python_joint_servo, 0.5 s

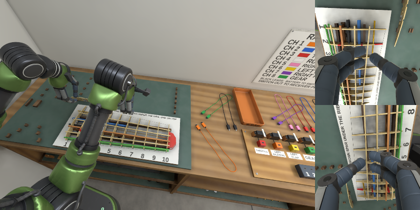R joints 9 8 121 13 -90 165, 526 -265 182, 0 1 -100, -98 -20 0, 6, tips 0 -12 145, 12 11 146, -12 11 146. L joints -36 13 113 -27 -95 -146, 492 -17 185, 0 1 -100, 99 14 0, 6, tips 0 12 145, 12 -11 146, -12 -11 146. Torso joints 708. Base. Camera 225 -468 650, 59 17 -79, 33 -94 4
right.servo_j([0.156, 0.133, 2.108, 0.231, -1.577, 2.872])
right.gripper.move(0.006)
right.move_thumb(0.000, -0.012, 0.145)
right.move_index(0.012, 0.011, 0.146)
right.move_middle(-0.012, 0.011, 0.146)
left.servo_j([-0.633, 0.235, 1.977, -0.474, -1.661, -2.556])
left.gripper.move(0.006)
left.move_thumb(0.000, 0.012, 0.145)
left.move_index(0.012, -0.011, 0.146)
left.move_middle(-0.012, -0.011, 0.146)
torso.move(0.708)
base.move(0.000, 0.000, 0.000)

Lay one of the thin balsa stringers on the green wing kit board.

right.servo_j([0.158, 0.132, 2.104, 0.232, -1.573, 2.869])
left.servo_j([-0.633, 0.233, 1.975, -0.474, -1.658, -2.554])
left.gripper.move(0.007)
left.move_thumb(0.000, 0.012, 0.146)
left.move_index(0.012, -0.012, 0.147)
left.move_middle(-0.012, -0.012, 0.147)
torso.move(0.655)
